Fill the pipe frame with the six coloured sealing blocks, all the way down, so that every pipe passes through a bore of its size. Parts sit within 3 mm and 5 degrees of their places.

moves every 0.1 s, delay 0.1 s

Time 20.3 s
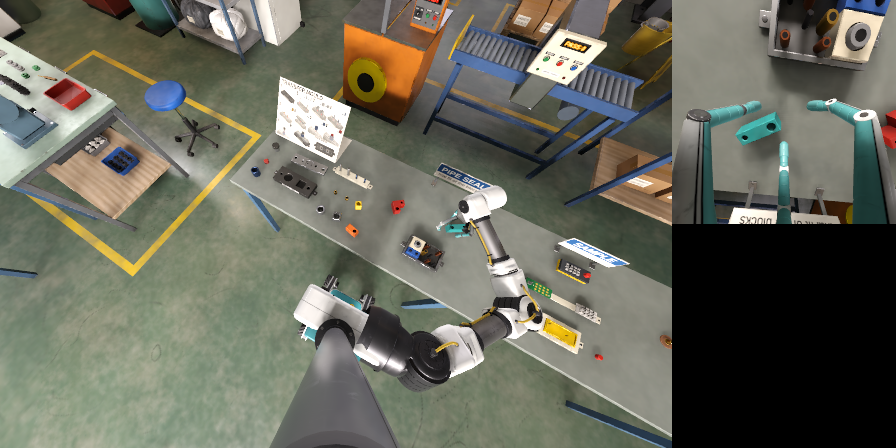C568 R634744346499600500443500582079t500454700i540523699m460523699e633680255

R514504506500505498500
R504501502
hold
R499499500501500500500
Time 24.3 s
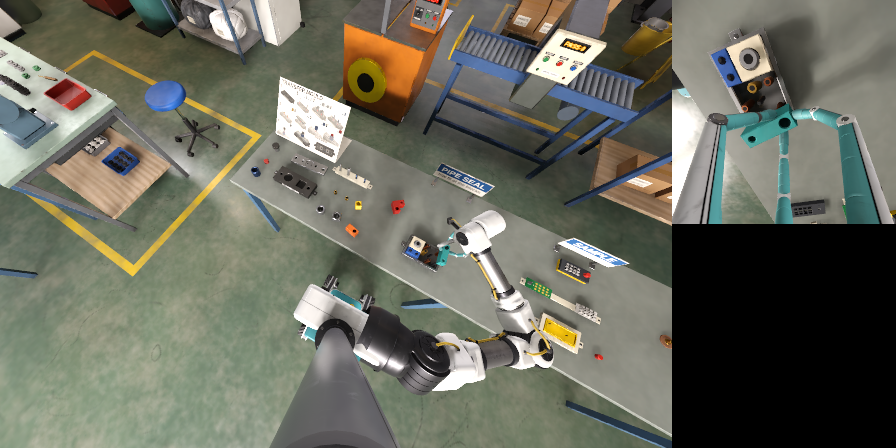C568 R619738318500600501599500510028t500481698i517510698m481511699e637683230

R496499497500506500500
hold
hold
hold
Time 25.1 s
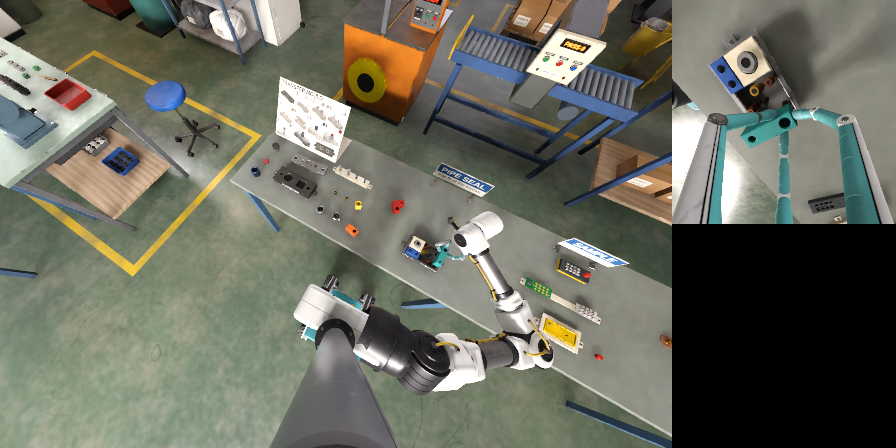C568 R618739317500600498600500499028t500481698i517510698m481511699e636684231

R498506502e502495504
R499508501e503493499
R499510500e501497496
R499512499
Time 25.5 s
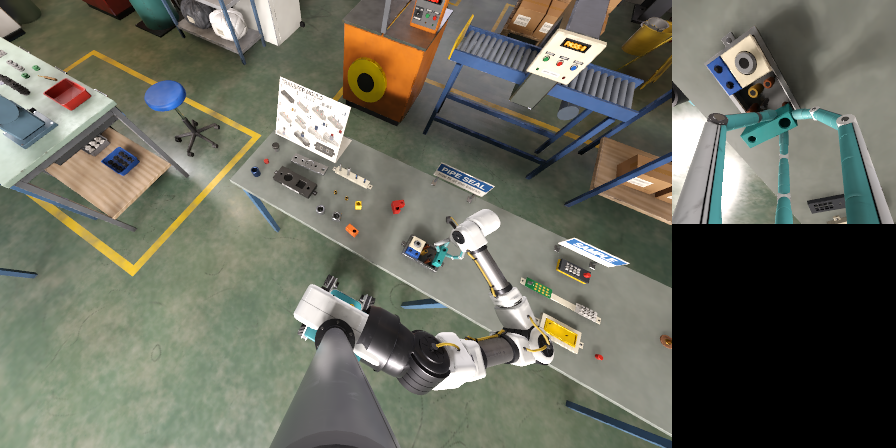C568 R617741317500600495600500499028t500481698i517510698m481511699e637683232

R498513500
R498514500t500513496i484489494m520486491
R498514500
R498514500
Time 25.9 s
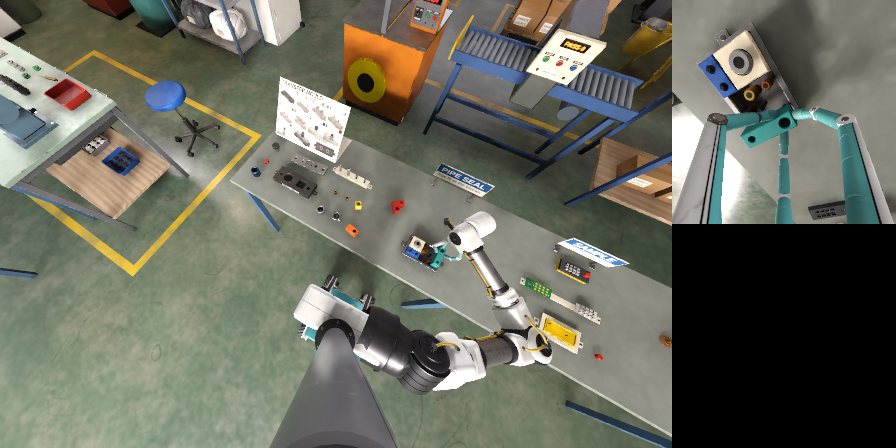C568 R618747317500600495600500499028t500480699i517510698m482510699e636684232

R498511500
R498508500
R498505500
hold
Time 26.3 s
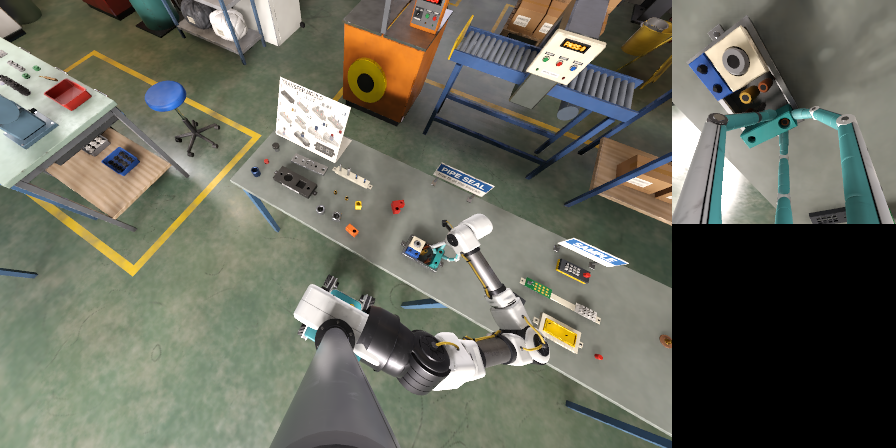C568 R618751317500600495600500499028t500481698i517510698m482510699e636685231

hold
hold
R498500500t500510497i488492496m515490494
R498501500t500503499i496497499m505496498
Rt500499500i501500500m499500500
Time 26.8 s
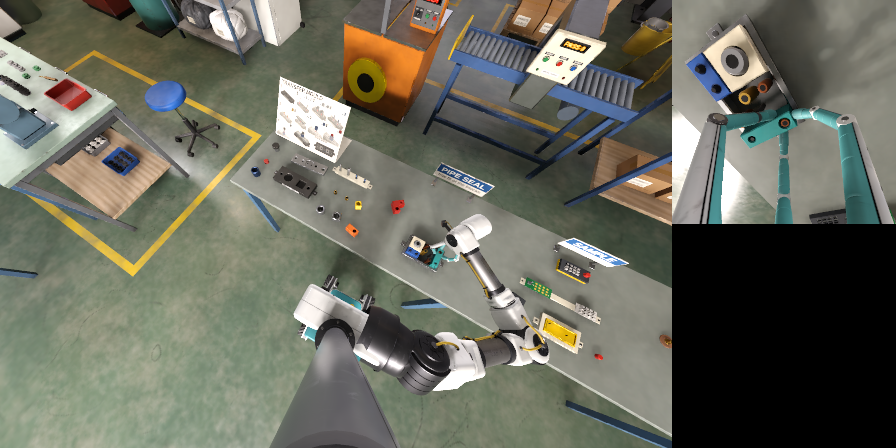C568 R617751317500600495600500499029t500480698i517510698m481511699e635686231

Rt500499500i501501500m499500500
R499497500t500498500i502501500m499500500
R499495500t500498500i502501500m499500500
R499489500t500494500i505502500m496502500
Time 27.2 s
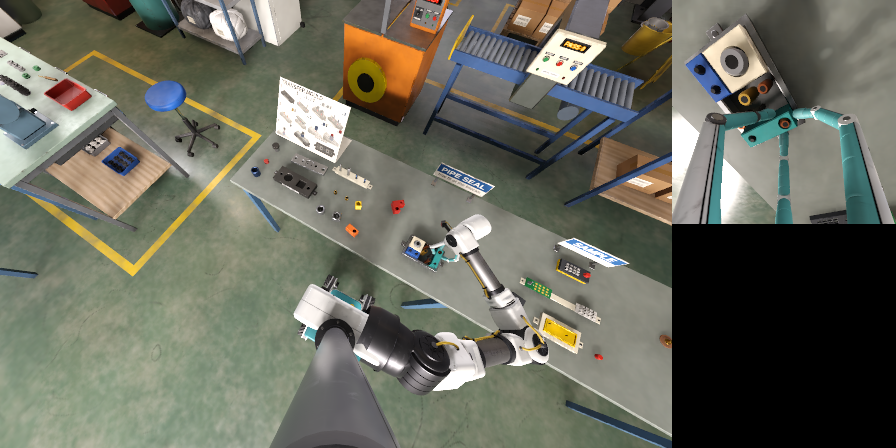C568 R617751317500600495600500499034t500477699i519511699m478512699e635686231

R498483500500499500500t500489501i510506501m490506500
R496472504500495500500t500484501i514508501m486509500
R492465509500489500500m490506500
R484469520501477500500t500493500i507504500e501492524
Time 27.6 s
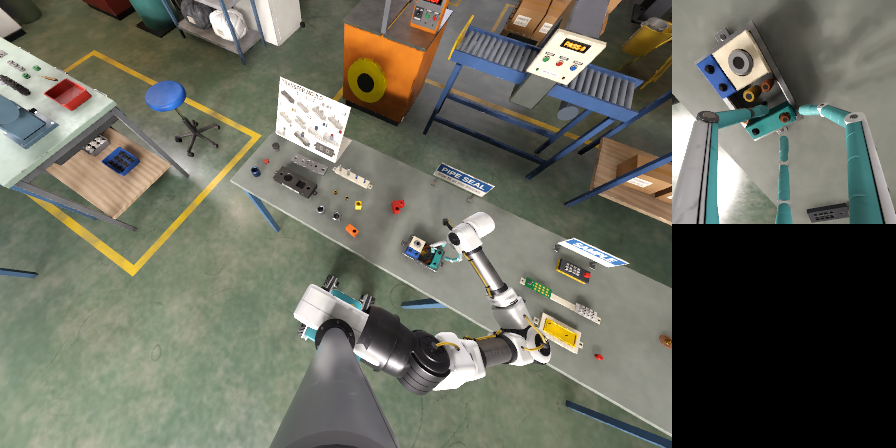C568 R617744319500600496600500504064t500462700i533519700m466520699e636684233

R477480530501466500500e501487533
R471492539501456500500t500499500e497491542
R468498545501449500500e492496547
R465501548501445500500e487502549
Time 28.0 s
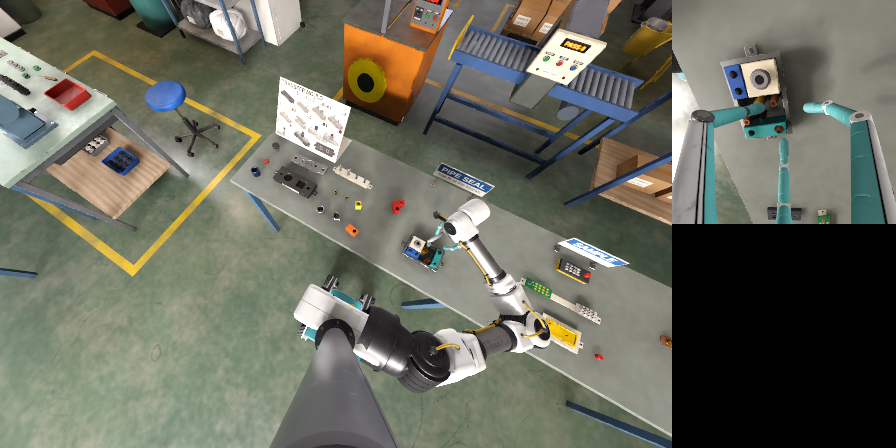C568 R609739330502600497588500548068t500460700i535520700m465520699e635681247

R464503549501444500500
R464504549501443500500
R465506549501443500500
R465506549501443501500
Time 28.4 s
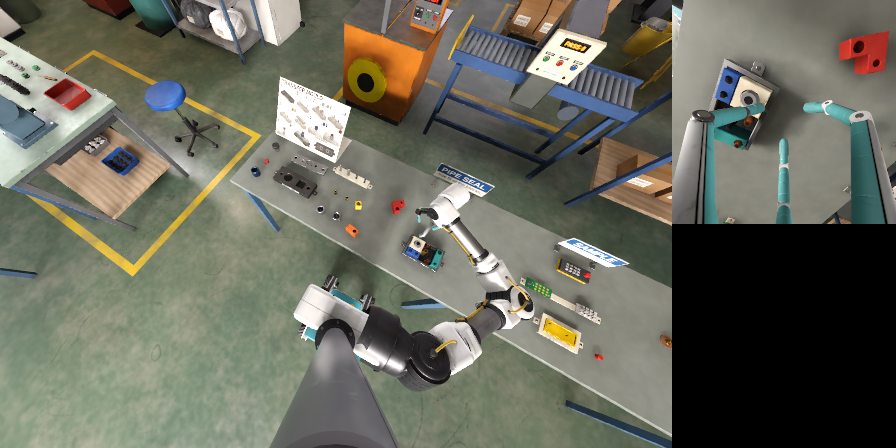C568 R597741347502600499540500592068t500460700i535520700m465520699e629682264

R465507549501443501500
R465507550500443501500
R465507550500444501500e472491546
R466507548500445500500e471489544
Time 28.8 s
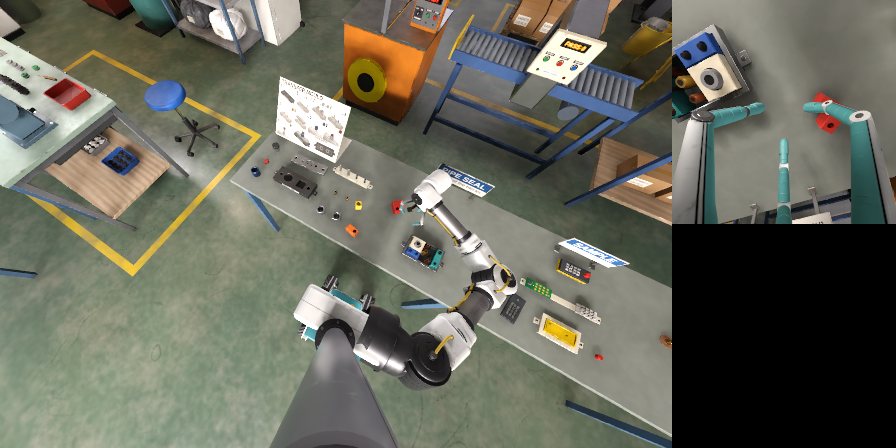C568 R586744364501600500474501597068t500460700i535520700m465520699e620680280

R468506545501448500500
R472505538501455500500
R478504530500465501500
R486502519500477500500
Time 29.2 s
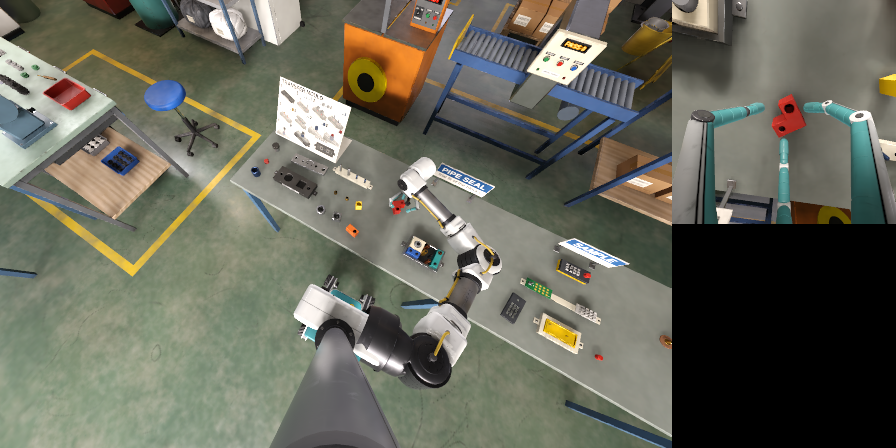C568 R577746378500600500428500569068t500460700i535520700m465520699e611677292

R492501510500487500500
R496499504
hold
hold
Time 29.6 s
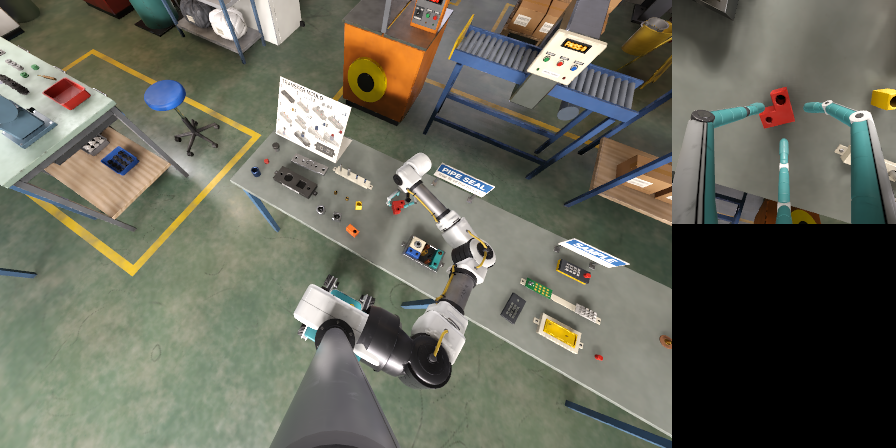C568 R575747380500600500420500560068t500460700i535520700m465520699e608677295

hold
R499507499t500506500i495497500m505497500
R500516499t500511500i490494500m510495500
R500521499t500512500i490494500m510494500
R500519499t500512500i489494500m510494500
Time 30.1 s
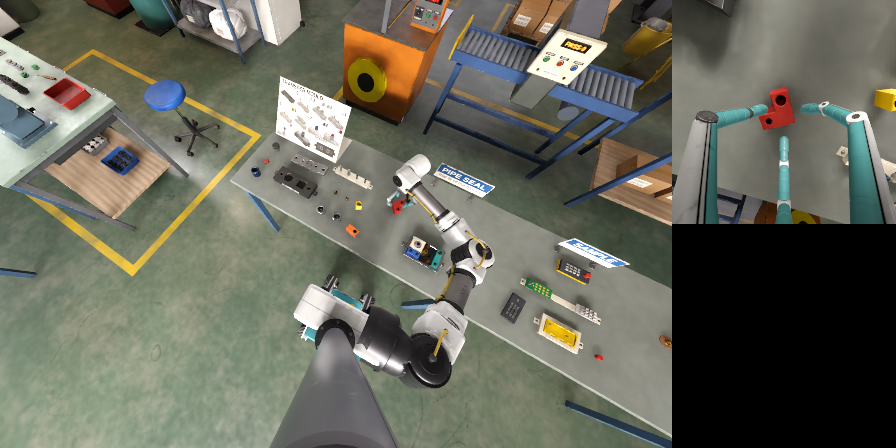C568 R575751380500600500420500561049t500470700i527516700m473516699e608679294

R499512499501500500500t500513500i489494500m510494500
R499506499t500511500i490494500m510494500
Rt500503498i496498498m504498498
Rt500509496i489493495m510494496
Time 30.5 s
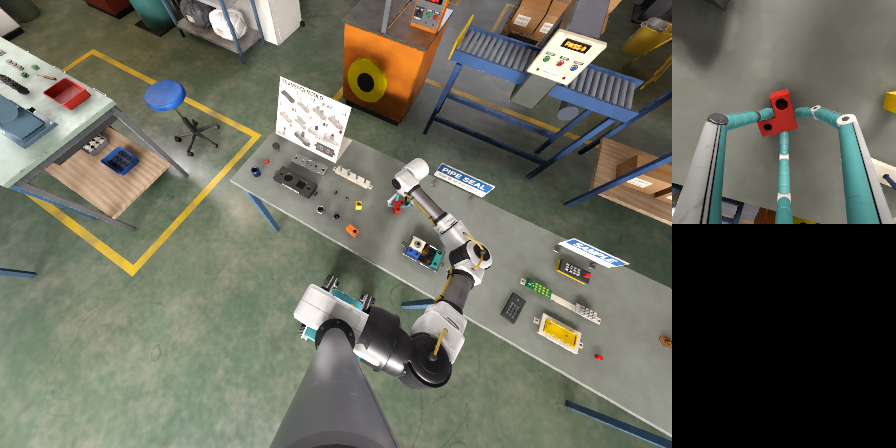C568 R575754381500600501421500561033t500477700i520512700m480512700e608680294

Rt500515494i482488492m518489492
R498500500
hold
R498499500t500509498i489493497m510493497
R498493500t500511497i487491496m512492496
R499485499500501500500t500513496i485490494m514491495
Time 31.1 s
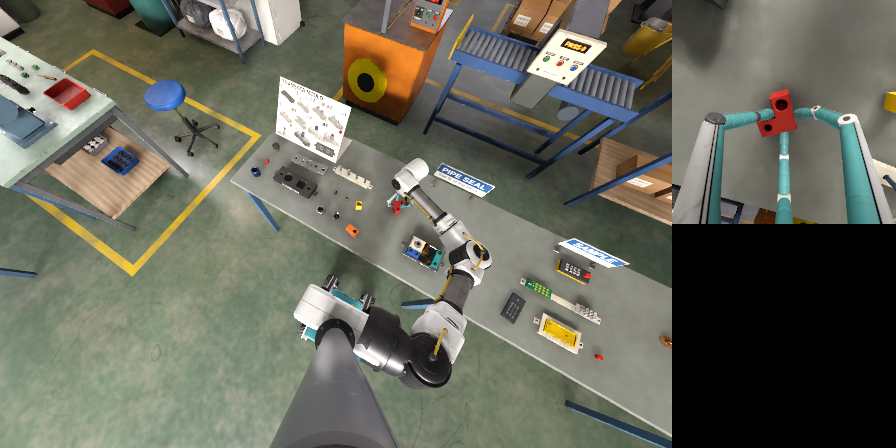C568 R575754381500600501421500561031t500478699i519511699m481511698e608680294

R501469495500505500500t500511497i487491495m512492496
R506458488500511500500t500509498i489492497m510493497
R512456477500523500500t500510497i489492496m511492496e523485484
R519464466500535500500t500512497i487490495m514491495e529491473
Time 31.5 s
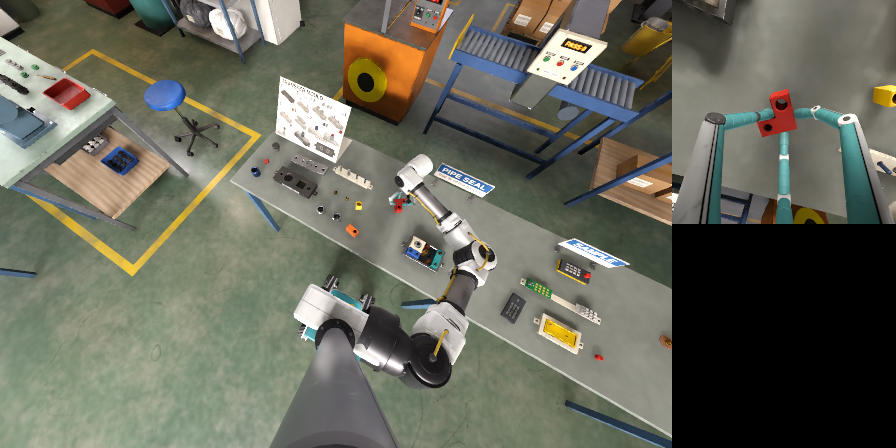C568 R577743377500600501428499569032t500478699i519511699m481511698e612676291

R525478456500546501500t500514496i484489494m516490494e533500463
R529489450500553501500i483489494m517489494e534507455
R531497446499557501500m516489494
R531499444499559501500
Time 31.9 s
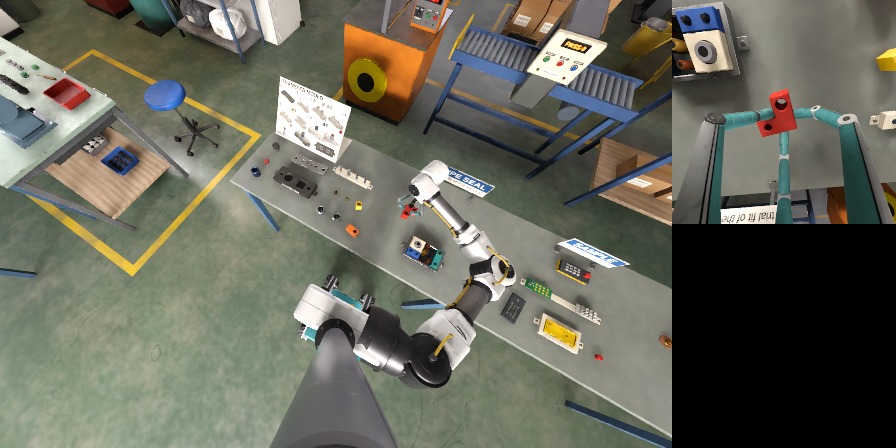C568 R586737362500600501477499597031t500478699i519511699m482511698e623677277

R531499445499559501500
R531500445499559500500
R531500445499559500500
R530501445499559500500
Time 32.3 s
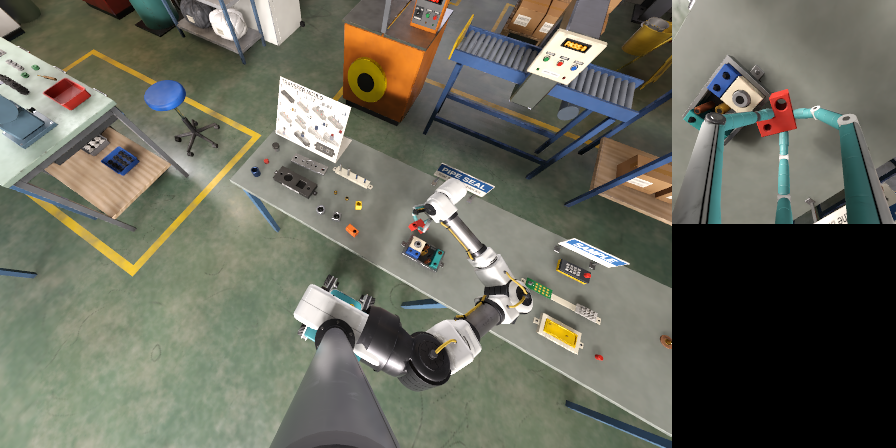C568 R596737346500600501537499593031t500478699i518511699m481511698e630680264

R530500446499557500500e518496442
R528500449499554500500
R524500457499546500500i484488494
R518500467500537500500
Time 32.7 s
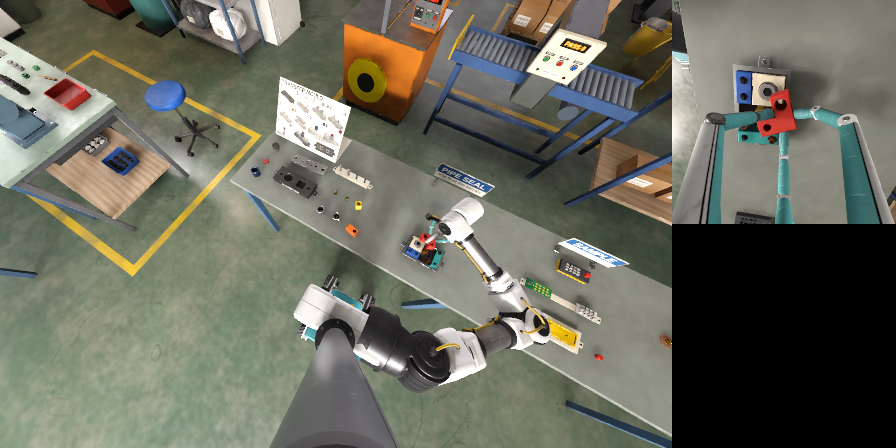C568 R607738326500600501589500545031t500478699i518511699m481511698e637679240

R511499479500524500500
R505499488500513500500
R501498495499506500500
hold
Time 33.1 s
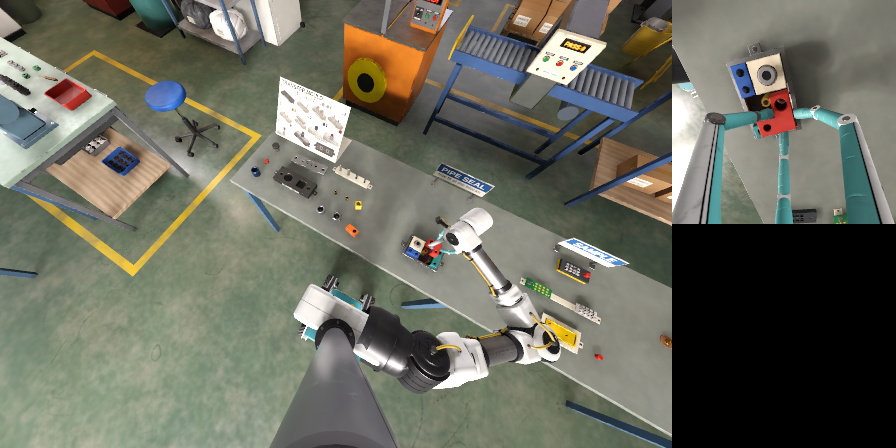C568 R610739321500600501597500525031t500478699i519511699m481511698e638678234

hold
R499499500
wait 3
R498501499
R498503499
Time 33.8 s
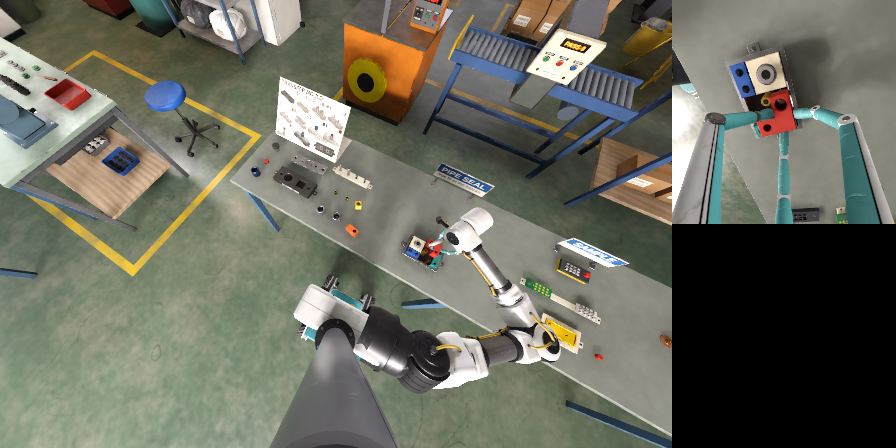C568 R611739321500600500597500524031t500478699i519511699m481511698e638678234

R498507499
R498509500501500500500
R498512500
R499513500m515488494
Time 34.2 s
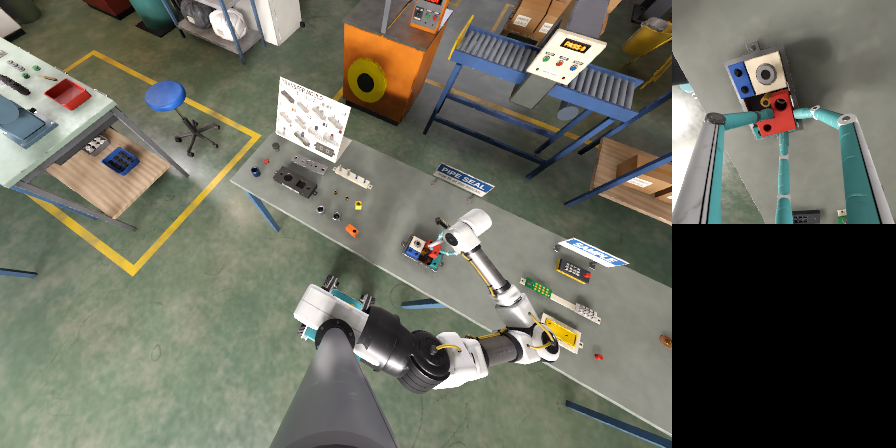C568 R610742321500600500597500524031t500478699i519511699m481511698e638680234

R499512500
R499509500
R498505500
hold
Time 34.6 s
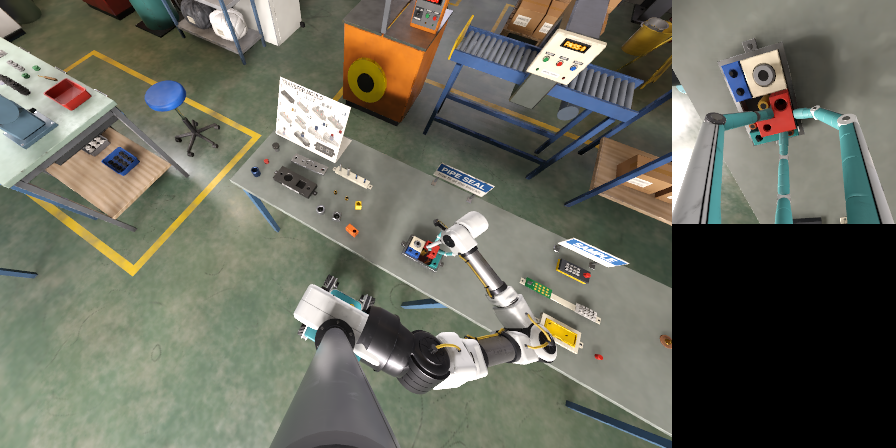C568 R611746321500600501597500524031t500478699i518511699m481510698e637681233

hold
hold
R498500499t500511497i488490495m512491496
Rt500504499i496497499m504497499
R499501499t500499500i501500500m499500500
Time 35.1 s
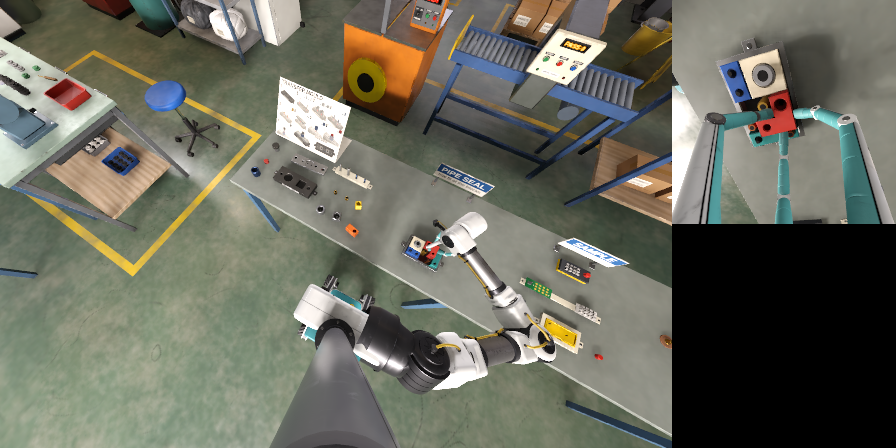C568 R610747321500600501597500524032t500477699i519511699m481510698e637681233

R499499500t500499500i501501500m499501500
R499498500t500498500i501501500m499501500
R498495500t500498500i502501500m498501500
R497489501500499500500t500494500i505503500m495502500
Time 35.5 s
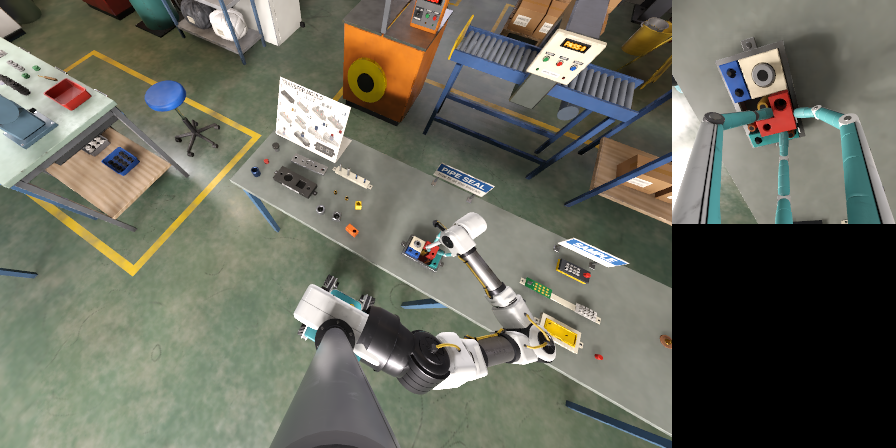C568 R611747321500600501597500524036t500475699i521512699m479512699e637681233

R493483503500498500500t500488500i510506500m490506500
R484478510500493500500t500487500i512507500m488507500
R471479519500488500500
R456485530499480500500m496503501e491505545
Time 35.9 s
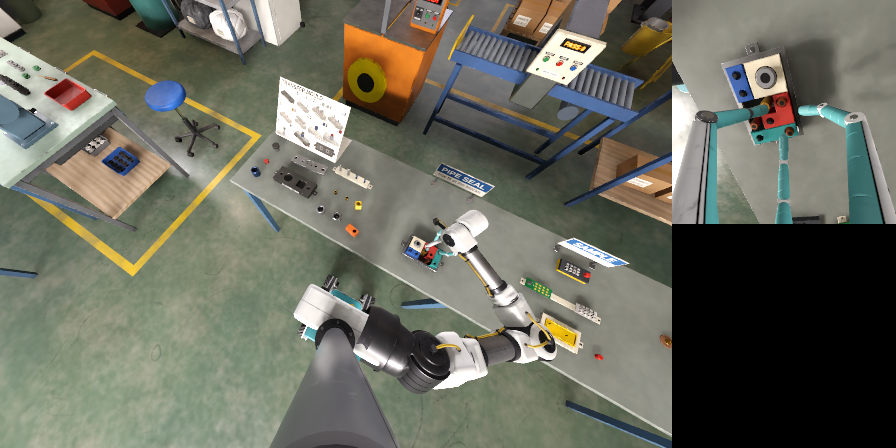C568 R609743322500600501596500526058t500464699i530517699m470517699e637681235

R442493539499475500500t500499501e485509558
R433499546499471500500e480506566
R429502548500469500500e477498569
R428503549500468500500e472496569
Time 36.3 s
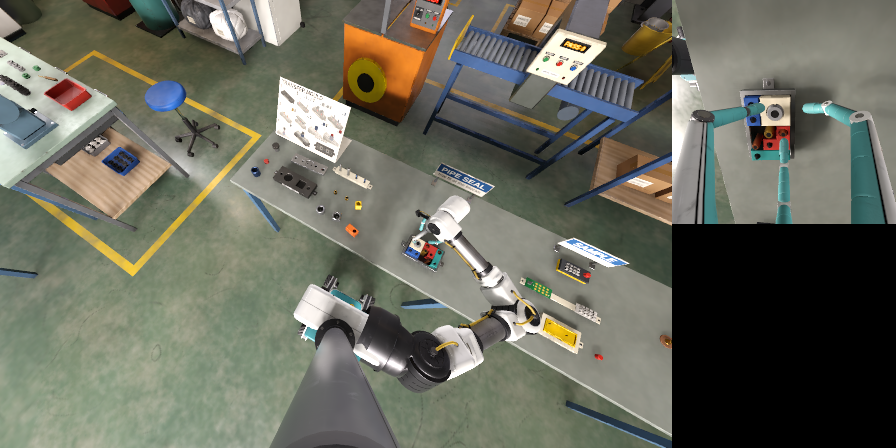C568 R592739334499600500586501550067t500460700i534520699m466520700e632683254

R428505549501468500500e466499566
R428507549501468500500e459503564
R428508549501468500500e454502562
R428508549501468500500
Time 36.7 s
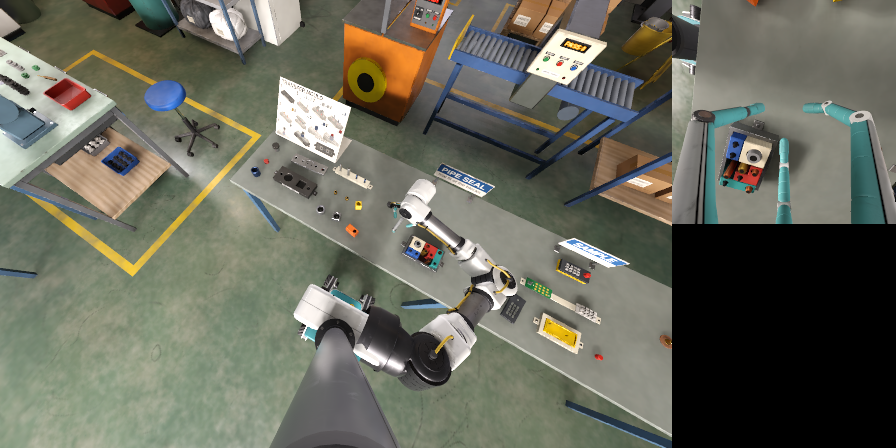C568 R565742352500600499558501582067t500460700i534520699m466520700e617683283

R428508549501468500500m499500500
R430508547501469500500
R434508544501471500500
R444506538501475500500
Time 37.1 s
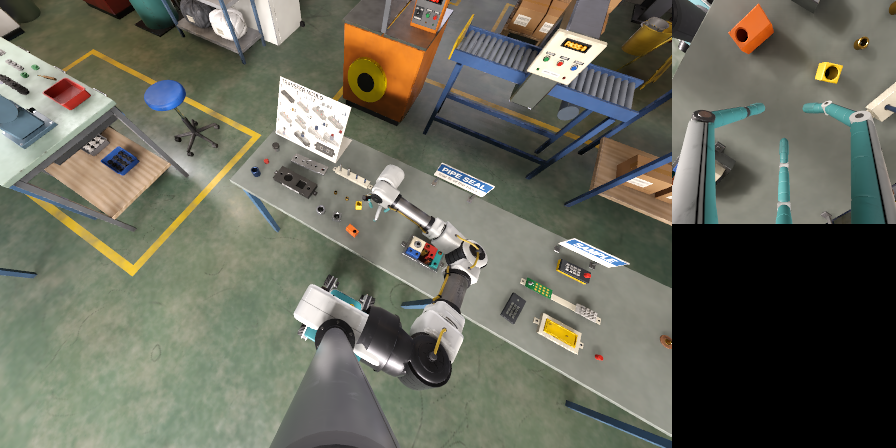C568 R542745369500600499524501597067t500460700i534520699m465520700e598681301

R456504529501480500500
R471502519501487500500
R484501510501493500500
R493500504
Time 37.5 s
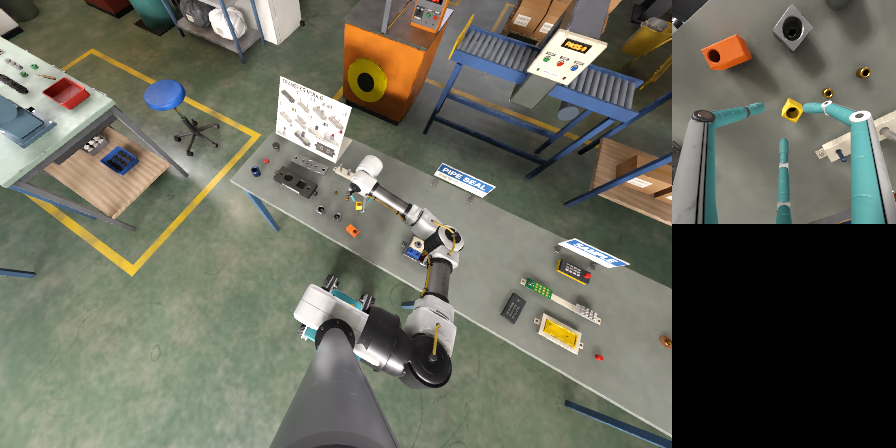C568 R529746378500600499502501600067t500460700i534520699m465520700e587680308

hold
hold
hold
R499507499t500506500i496498501m505497500e501500499
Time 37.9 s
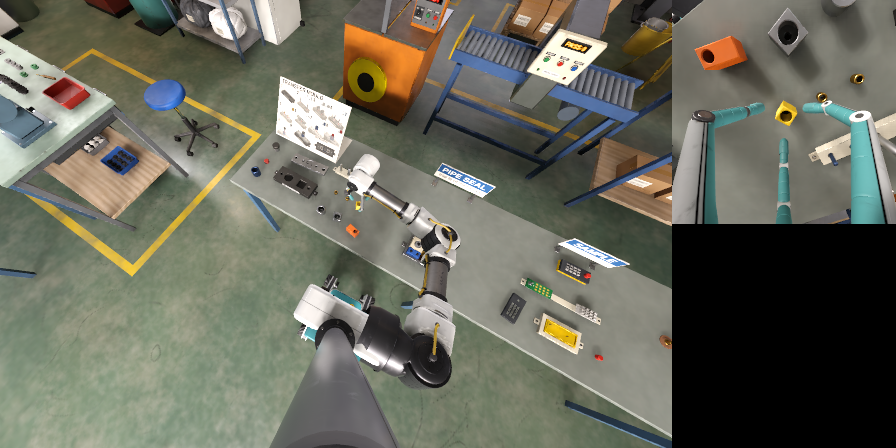C568 R528747379500600500500500600067t500460700i534520699m465520700e586680308

R499514500
R499519500t500506500
R499518500t500506500i496497500m505497500
R498512499501500500500t500506500i495497500m505497500
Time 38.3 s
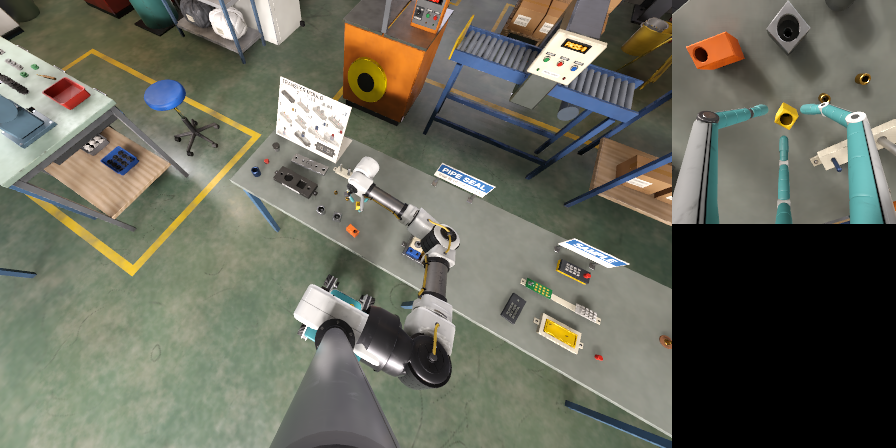C568 R528752379500600500501500600055t500467700i530518700m471517700e586682308

R498506499t500506500i495497500m505497500
R499502499t500506500i495497500m505497500
Rt500506500i495497500m505497500
Rt500506500i495497500m505497500
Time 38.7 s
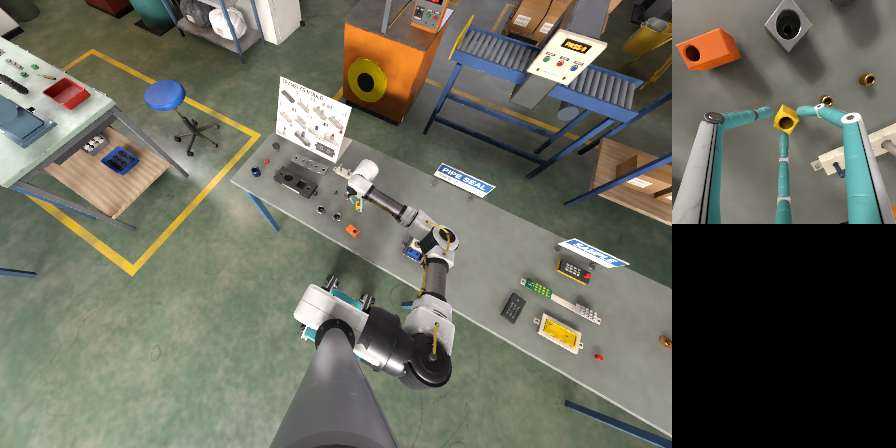C568 R528754379500600501501499600039t500476700i523514700m477513700e586683307

Rt500506500i495497500m505497500
Rt500506500i495497500m505497500
Rt500506500i495497500m501500500
Rt500506499i499500499
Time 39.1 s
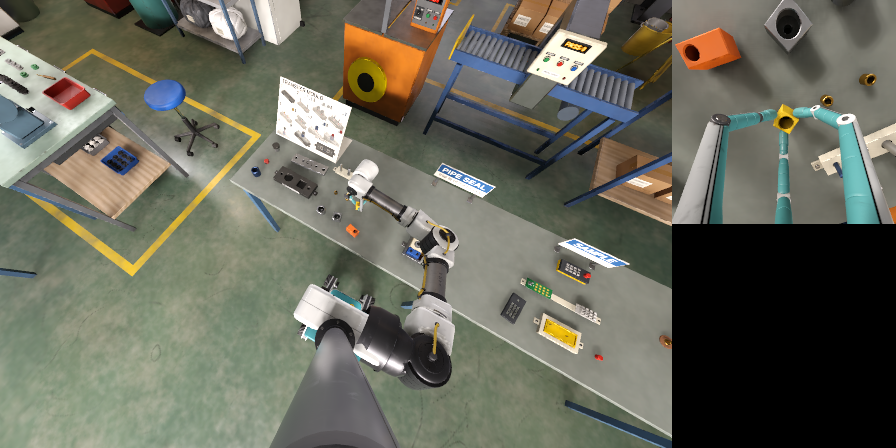C568 R528754379500600501501499600029t500483700i520511700m480511700e586683307

Rt500502499
Rt500506498i490494497m512494497
Rt500511496i481488494m519488493
Rt500516494i476486491m524485490
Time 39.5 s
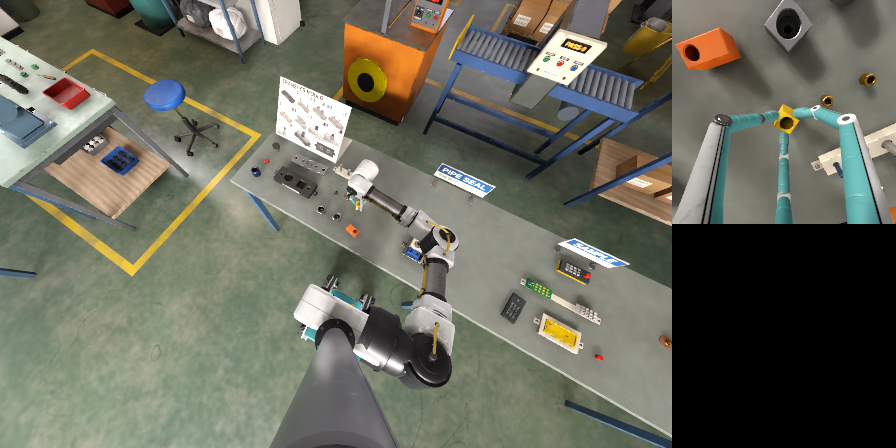C568 R528754379500600501501499600025t500485699i519510700m482510700e586683307

Rm523488491
Ri477489492
R498498499
R498492499
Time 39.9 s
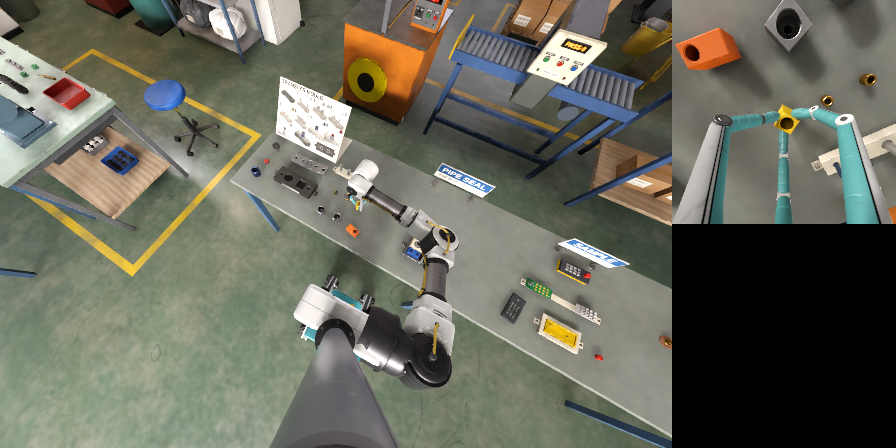C568 R528754379500600501501499600023t500487698i517510699m483509699e586683307

R499484499
R504470496500501500500
R511459490500503500500
R523458480500505500500
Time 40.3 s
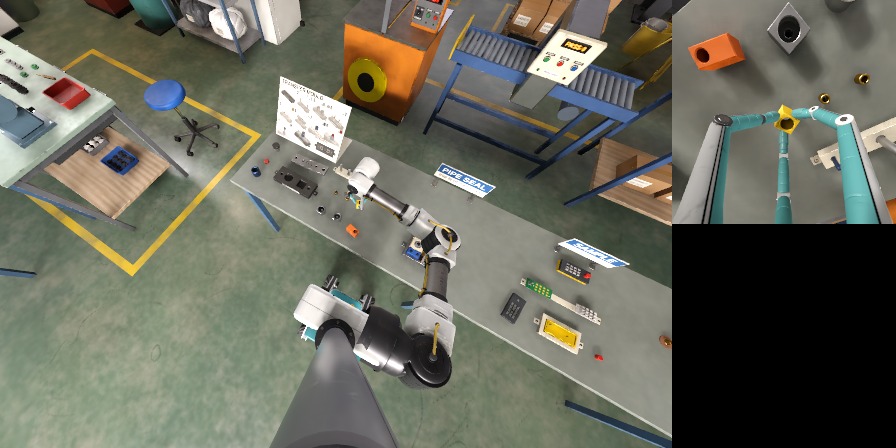C568 R529746378500600501502499600023t500487698i517510699m483509699e589680307

R534465470500507500500
R545479460499509500500e550496469
R552489454499511500500
R556497451499512500500
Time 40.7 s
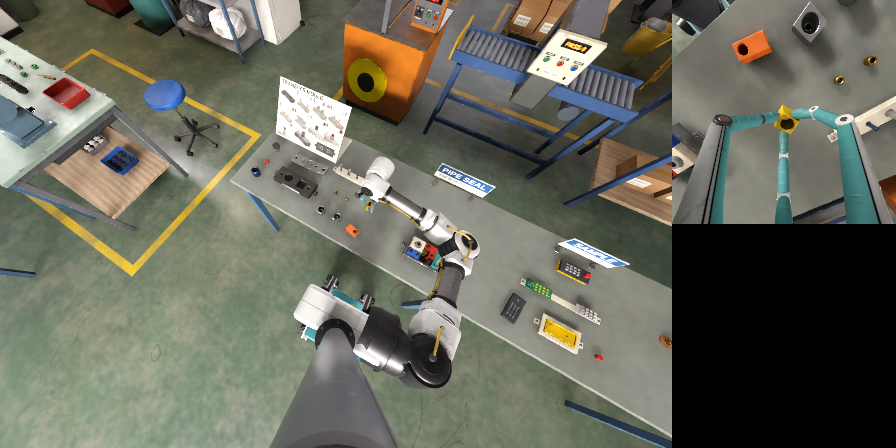C568 R543737366500600501511499599023t500487698i517510699m483509699e604678298

R557499450499512500500
R557500450499512500500
R556500450499512500500
R556501451499512500500
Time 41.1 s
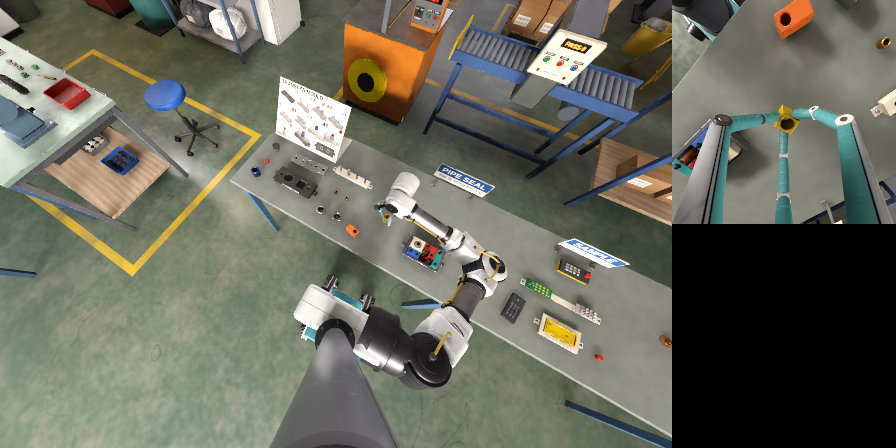C568 R560737352499600501524499597023t500487698i517510699m483509699e617679285

R556500451499512499500t500513496i477488491m523489491e539494437
R556500451499512499500e536491434
R556500451499512499500e532489432
R555501452499512500500e527489431
